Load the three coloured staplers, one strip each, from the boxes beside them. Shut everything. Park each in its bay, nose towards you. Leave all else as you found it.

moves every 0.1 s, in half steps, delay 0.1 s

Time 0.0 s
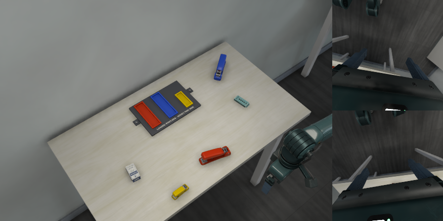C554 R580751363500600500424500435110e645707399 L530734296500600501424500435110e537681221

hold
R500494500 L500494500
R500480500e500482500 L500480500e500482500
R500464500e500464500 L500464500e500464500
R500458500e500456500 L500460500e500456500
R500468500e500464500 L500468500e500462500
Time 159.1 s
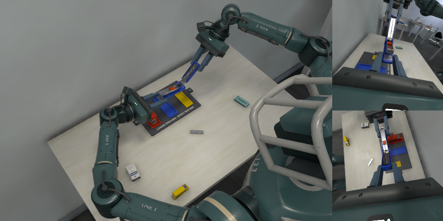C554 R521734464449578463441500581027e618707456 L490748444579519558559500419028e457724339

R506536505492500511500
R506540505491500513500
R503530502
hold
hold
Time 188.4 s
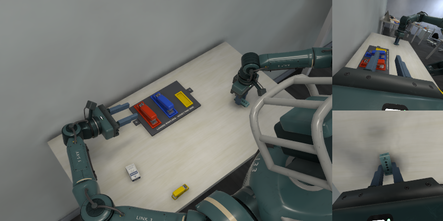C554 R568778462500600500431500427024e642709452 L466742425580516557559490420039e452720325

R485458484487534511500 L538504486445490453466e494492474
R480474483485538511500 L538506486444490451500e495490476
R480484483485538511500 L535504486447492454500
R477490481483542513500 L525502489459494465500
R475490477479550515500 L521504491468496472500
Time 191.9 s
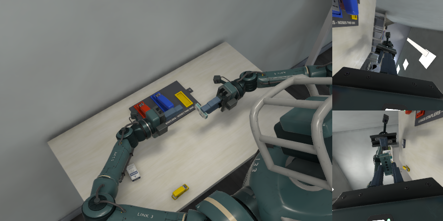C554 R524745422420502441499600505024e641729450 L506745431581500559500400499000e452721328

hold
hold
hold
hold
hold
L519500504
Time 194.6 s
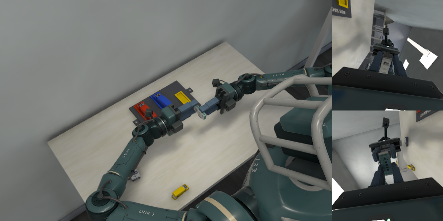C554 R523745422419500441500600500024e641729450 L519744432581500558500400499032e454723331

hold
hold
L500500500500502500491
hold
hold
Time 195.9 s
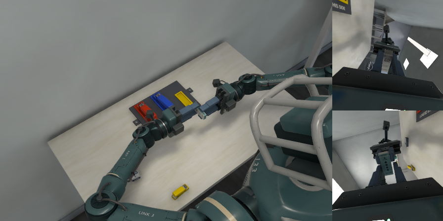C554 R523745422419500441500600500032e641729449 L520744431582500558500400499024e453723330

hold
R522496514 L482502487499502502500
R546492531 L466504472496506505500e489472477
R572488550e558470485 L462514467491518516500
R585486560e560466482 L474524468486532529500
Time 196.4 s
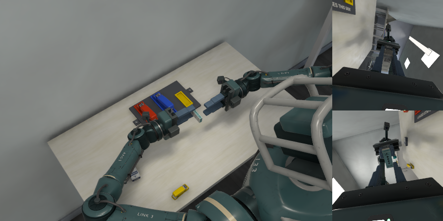C554 R531743428419500441500600500032e649726448 L514746426585506553505400502024e452718328

R595486567 L482532470483542540500
R596486568 L484536468481548546500
R596484568 L484538468485552551500
R590486563 L484538468488552553500
R577488554 L484536468494552552500
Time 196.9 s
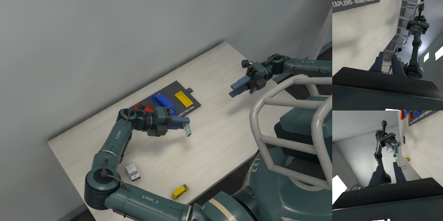C554 R556740445419500442500600500032e663719441 L510755418587547512547412504024e456702342

R558490543 L484536468498552553500
R531496522 L482538467504552552500e535444543
R510498507 L482536467509552551500e532446534
L482534467515552551500e528450523
L483536465519552549500e517462507
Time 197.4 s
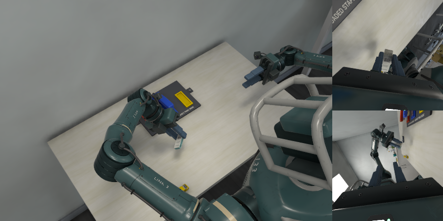C554 R564738451419500441500600500032e666717439 L506764410554582482577443471024e464689352

L482534467523552547500e508470496
L482534467527550544500e506470492
L482534467532550541500e497476480
L484532468533550539500e495480479
L485526477515542543500e512490511
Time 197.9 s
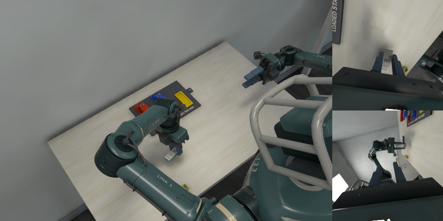C554 R564738451419500441500600500032e666718439 L502773401509599491568487428024e465682349

L491520486493530550500e543488553
L494514495477516552500
L496506499471506550500
L500500503472500542500
L503496502476500532500
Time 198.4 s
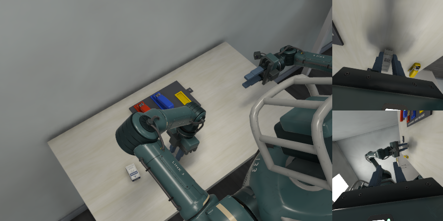C554 R564738451419500441500600500032e666718439 L501776399466591476559500419024e481681367

L504494505480500527500
L504492505481500526500e546520539
L505494506481500526500e537534534
L506494505482500524500e538534533
L506494505482500524500e545532533
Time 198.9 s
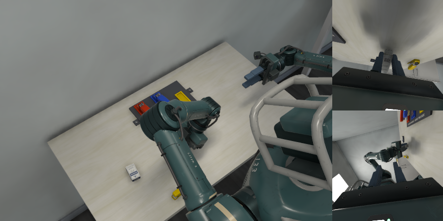C554 R564738451419500441500600500032e666718439 L502775400447575461559500419024e493687377

L506494505483500527500e545534530
L506496505481500526500e537546527
L505496506482502524500e533544522
L504496505489502515500e525524513
hold
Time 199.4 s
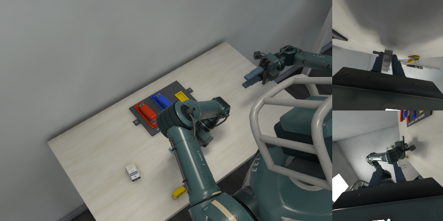C554 R564738451419500441500600500032e666718439 L504774401433556451559499419024e503696383

hold
hold
hold
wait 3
L502492501512500484500
L504480501524500468500
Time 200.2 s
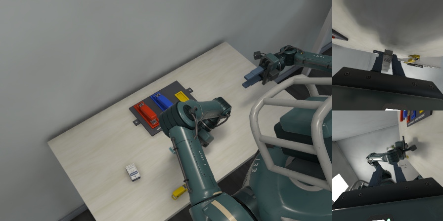C554 R564738451419500441500600500032e666718439 L504773402435560453558500419024e501694382

L508468503530498455500
L511466505531494451500
L513466512527482450500
L515466516515470452500
L513474517503466462500
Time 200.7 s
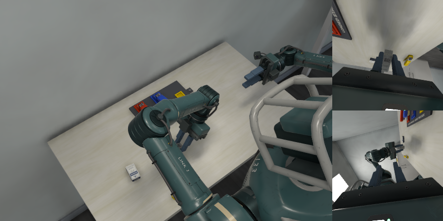C554 R564738451419500441500600500032e666718439 L507764404472590466567493426024e481684368

L509482514494468474500
L511484515489464477500
L515480521487456473500
L515478523486450468500
L514478525488452466500
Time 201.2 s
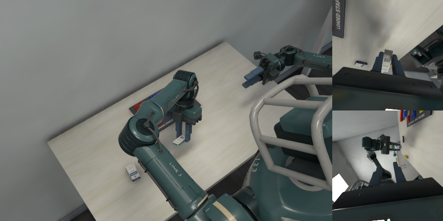C554 R564738451419500441500600500032e666718439 L510758409510589455584468455024e476690366

L512482521491460471500
L510484517495468476500
L511482518497462470500
L515476523497454463500e470522473
L512478524500454463500
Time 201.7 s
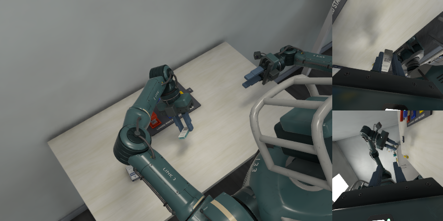C554 R564738451419500441500600500032e666718439 L513753415550578462581443489024e471697363

L512478521502460467500
L511482518501464471500
R497500500502500501468 L511480518504466471500
R481498496516500512500 L512478524508460466500
R461496492534500525500 L513474527511454461500
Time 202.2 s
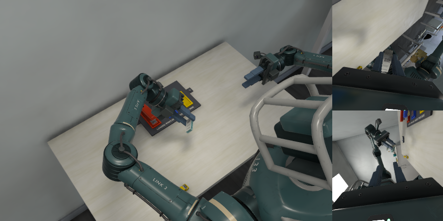C554 R562738451419500441497600504023e665718440 L516747420580559487560421512024e463703353

R445496487550500534500 L509476521512460467500
R438496487558500540500e465514521 L508480516510468473500
R433494486560500544500e462514522 L510478517513468472500
R432492488560500544500 L511476523519462467500
R433494486561500542500 L511472523522458467500
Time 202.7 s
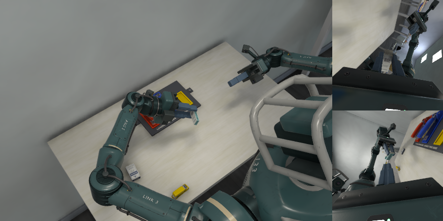C554 R546737447419500441464579550000e656722445 L518741426591533523530406516024e455712340

R433494486559500541500 L509474521524460468500
R433494486560500544500 L509476519522466474500
R433494486558500543500 L505482516518472479500e496536468
R433496483556500541500 L505482514517476480500
R433494480552500538500 L503484512515478483500
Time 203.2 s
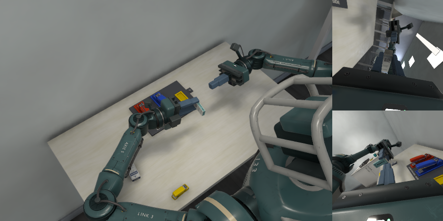C554 R529735443419500441443525578000e643729449 L519736430585506553505400504024e453724329

R439496475536500526500 L502490507510486490500
R442498470518502513500
R451500469506502505500
R458500469e468500506
R476500482
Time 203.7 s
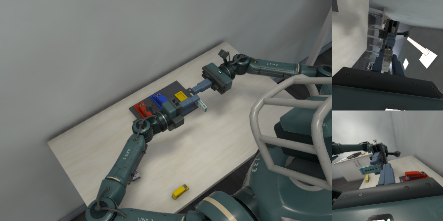C554 R515735436419499441441503581000e633733450 L519734431581500558500400500024e454727328

R490500493
hold
hold
R502502501495500496500 L500502500495500496500
R502506501489500492500 L500502500489500492500
R501514498479500485500 L500504500479500485500
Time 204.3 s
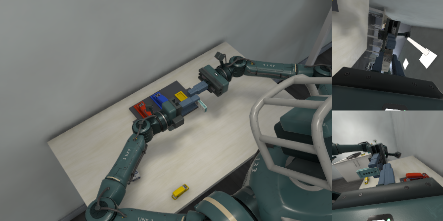C554 R513735435419500442442506581000e632733451 L519735431581500558498400502024e454727328

R502520497468500476500 L500506500467500478500
R504526495456500468500 L501508498455500470500
R505530494448500462500 L502510497447500464500
R508532489444500459500 L504512495442500460500
R512532484440500456500 L504512495439500458500
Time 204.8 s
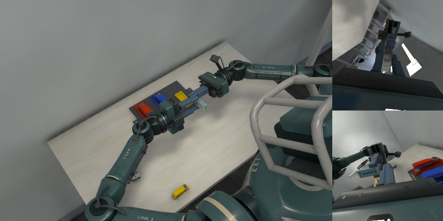C554 R514741434419500441449549571000e633732451 L520737431582500558474411537024e453724328

R515528479437500457500e512490501 L505510494437500457500
R517524477437500457500e513486502 L504508491437498457500
R517520477442500457500 L504506491441498459500
R518516476445500460500 L506506492445500460500
R517510477452500465500 L506504492450500463500
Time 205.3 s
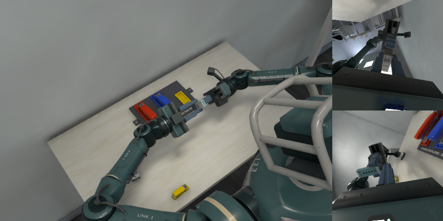C554 R518748428419500441478592531000e636729451 L521739429581499559446458573024e452720328

R515508479458500469500 L506502492457500471500
R512504484468500476500 L505502494467500478500
R508502489477500483500 L502502497477500483500
R505500494487500491500 L501500498487500491500
hold
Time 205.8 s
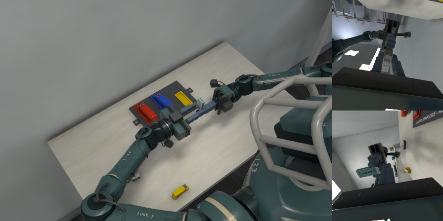C554 R522749424419500441500600501000e639728451 L522740427581499559441495581024e452718328

hold
hold
hold
R500470500 L500472500e497476498
R498436499 L500438500
R500398500 L500398500
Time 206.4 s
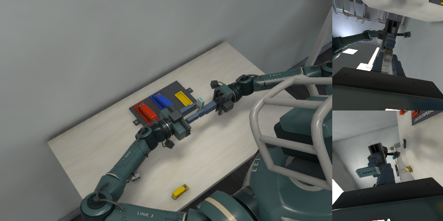C554 R522745424419500441500600500000e639724451 L522736427581499559441496581024e451713327

R500374500e510436507 L500376500
R500360500e508428506 L500364500
R500370500e508432503 L500372500e504452495
R500402500e504450501 L500404500e508440493
R500442500499500502500e503472500 L497444500e508450496
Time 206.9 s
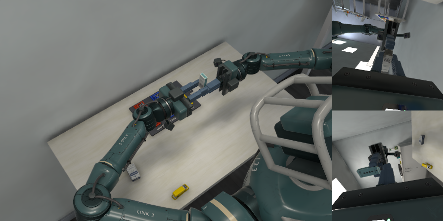C554 R522714424419501441501600500000e642708452 L522704427581499559441496581024e452696325

R500508500 L500506500
R499578502 L500576500
R498666503500500500500 L499662502
R499726502 L499722502
R501614498e489554495 L500612500
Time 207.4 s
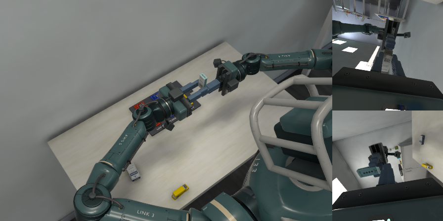C554 R522732424419500441500600500000e640723451 L522723427581499559441496581024e451711327

R500404500e508444506 L500406500
R502300497 L502304497
R504370495 L504372495
R500454500 L499454502
R499490502 L499490502
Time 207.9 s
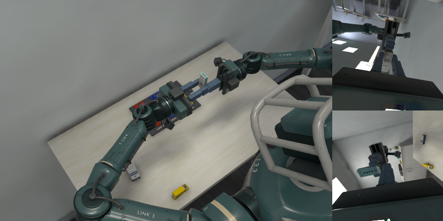C554 R522716424419500441500600500000e642710452 L522706427581499559441496581024e451698325

R500496500
L500500500
hold
hold
R500468500 L500466500
R500448500 L500446500
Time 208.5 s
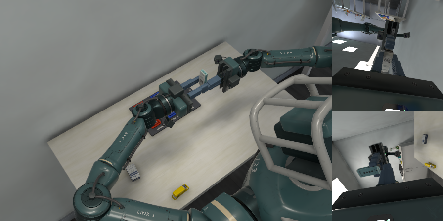C554 R522715424419500441500600500000e642709452 L522705427581499559441496581024e452696325

R500490500 L501486498
R499570502 L500566500
R498666503e491578499 L498662503e491592516
R499732502e480612490 L499726502e498632523
R501632498 L501628498e502574511
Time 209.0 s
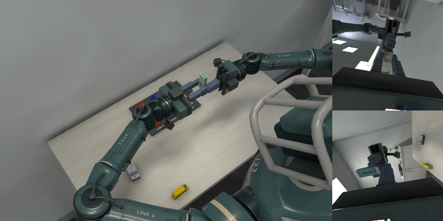C554 R521732424419500441500600500000e639722452 L522722427581499559441496581024e451710327

R501424498e501512496 L501426498e499454494
R502296497e520394510 L501302498
R504354498e510396510 L502356497
R500428503 L499446502
hold
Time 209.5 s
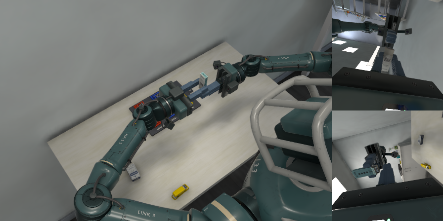C554 R522716424419500441500600500000e641710452 L522706427581499559441496581024e452697325

hold
L500500500
hold
hold
R500470500 L500468500
R500450500 L500446500
